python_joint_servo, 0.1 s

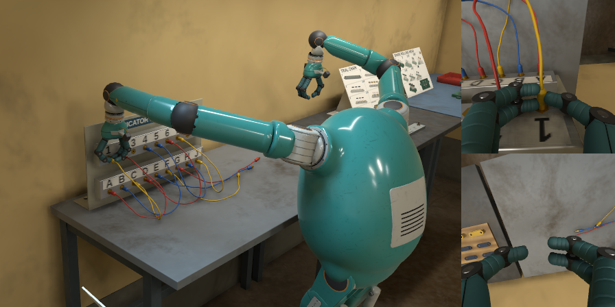R joints 105 77 -63 99 108 -106 -40, 449 -278 304, 5 0 -100, 1 100 0, 24, tips 0 -21 129, 12 20 130, -12 20 130. L joints 99 80 -90 53 108 -84 -95, 544 552 181, 11 0 -99, -3 100 0, 4, tips 0 16 131, 12 -5 132, -12 -5 133. Torso joints 471. Base. Camera -935 1338 861, 70 -61 -36, -64 -76 5
right.servo_j([1.835, 1.350, -1.099, 1.720, 1.884, -1.849, -0.707])
right.gripper.move(0.024)
right.move_thumb(0.000, -0.021, 0.129)
right.move_index(0.012, 0.020, 0.130)
right.move_middle(-0.012, 0.020, 0.130)
left.servo_j([1.720, 1.395, -1.565, 0.924, 1.879, -1.467, -1.662])
left.gripper.move(0.004)
left.move_thumb(0.000, 0.016, 0.131)
left.move_index(0.012, -0.005, 0.132)
left.move_middle(-0.012, -0.005, 0.133)
torso.move(0.471)
base.move(0.000, 0.000, 0.000)

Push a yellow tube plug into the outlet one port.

right.servo_j([1.836, 1.340, -1.103, 1.707, 1.879, -1.850, -0.710])
left.servo_j([1.718, 1.336, -1.559, 0.819, 1.880, -1.478, -1.707])
left.gripper.move(0.000)
left.move_thumb(0.000, -0.007, 0.115)
left.move_index(0.012, 0.014, 0.119)
left.move_middle(-0.012, 0.016, 0.118)
